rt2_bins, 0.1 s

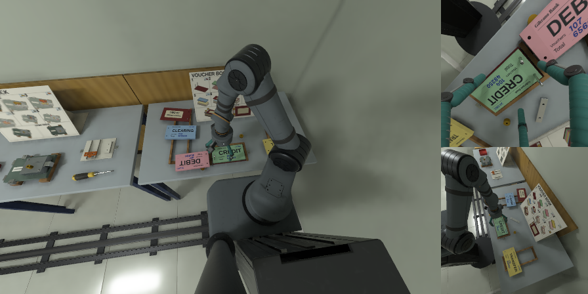R 376 105 57, 0 -1 -100, -1 100 -1, 128. Base. Camera 4 161 807, 47 -6 -88, -13 -99 0

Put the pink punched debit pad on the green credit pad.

0 127 137 138 135 129 130 1 128 128 128
